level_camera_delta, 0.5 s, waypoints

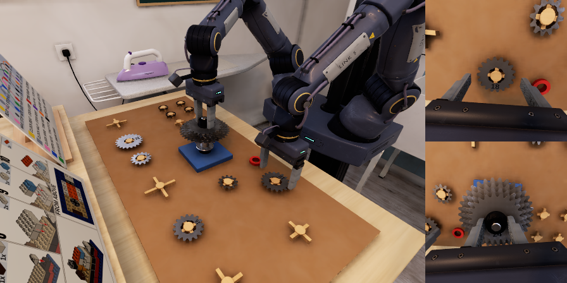R -23 344 614, 0 100 0, -68 0 74, 41. L 174 429 479, 0 100 0, -56 0 83, 91. Base. Camera 482, 0 56 83, 100 0 0

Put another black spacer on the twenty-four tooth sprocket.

R500502500501500500510 B500500500
